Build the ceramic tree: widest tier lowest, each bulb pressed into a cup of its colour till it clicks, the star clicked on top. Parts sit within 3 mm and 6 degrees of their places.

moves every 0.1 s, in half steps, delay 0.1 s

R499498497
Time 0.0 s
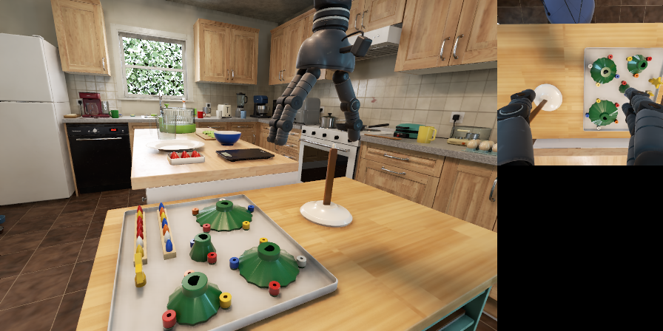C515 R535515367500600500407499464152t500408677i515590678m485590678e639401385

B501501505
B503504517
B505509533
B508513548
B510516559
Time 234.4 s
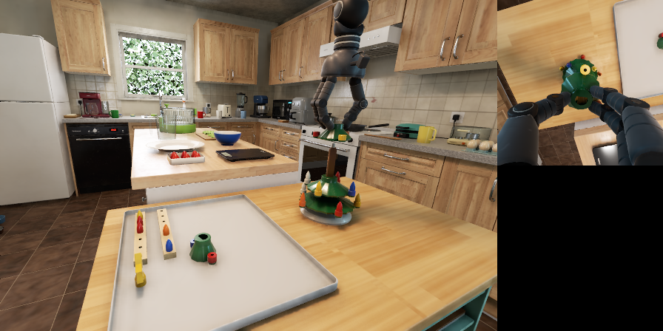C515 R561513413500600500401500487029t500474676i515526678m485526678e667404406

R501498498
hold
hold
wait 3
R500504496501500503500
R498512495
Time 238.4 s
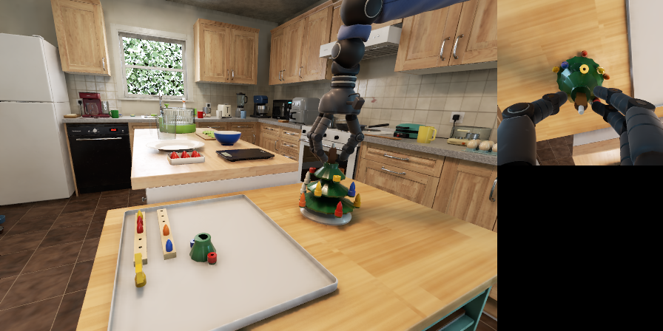C515 R560531413498600501401498487043t500467676i515532678m485532678e666413410

R474422468500504500500t500511500i500489500m500489500e484462485
R448462452500506500500t500501500i500500501m500499500e452476496
R426508441500506500500t500505499i500496499m500495499e422490506
R410532444498508499500t500503500i500497500m500497500e399500510
R406534455498508499500t500506499i500494499m500495499e399506510
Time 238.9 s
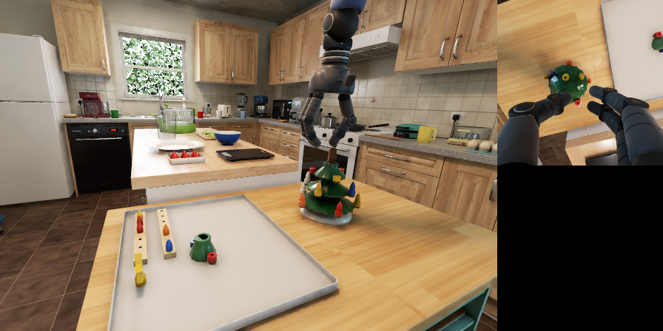C515 R545525401499600501400499492023t500477676i515523678m485522678e650406409

R403534462499508502500t500513496i500489497m500490497e396514509
R402532464499510502500t500501500i500499500m500499500e399518506
R402532466499510502500t500507498i500495499m500494499e399520501
R400532470499508502500t500494503i500503502m500504502e399524500
R400534470499508504500e403526497
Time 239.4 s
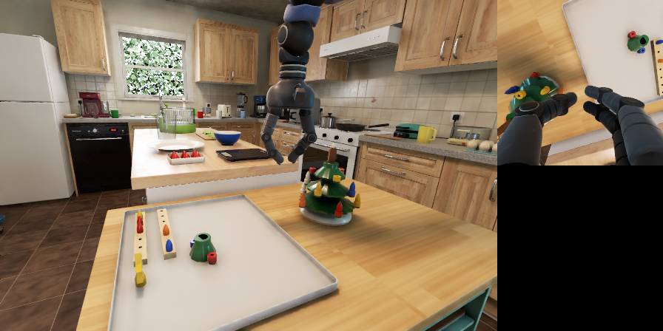C515 R519534392499600500400499500009t500484674i515516677m485516677e620409409

R400534470499508504500e404528493
R402532471501508503500e404532488
R400532470501508503500i500501500e403534486
R402534471501510503500e404536482
R400532470501510503500e407538479
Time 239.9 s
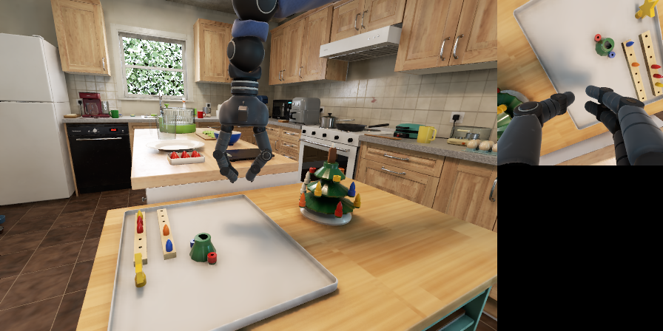C515 R492544385498600499400498509018t500479677i515519678m485520678e592416404

R400534470499508502500e406538472
R402532471499508502500e409538469
R404532471501508503500e414542469
R411532474501508503500e424544470
R429526479501506503500e437538474
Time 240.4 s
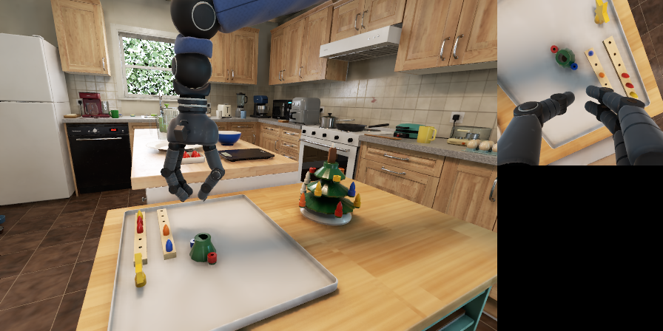C515 R465554377498600499401498516018t500479677i515519678m485520678e567426395

R446520483501504503500e453528477
R462518487501504503500e463526484
R472520489e472528489
R483522493e482524495
R493524495e491524501
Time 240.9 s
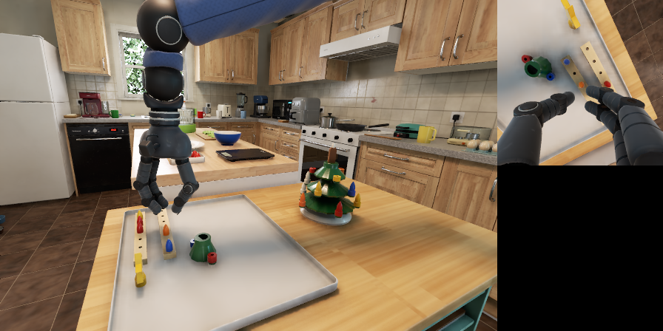C515 R455560374497600499402498519018t500479677i515519678m485520678e558431391

R499516497e495518502
R503512499e497512501
hold
hold
R499496497
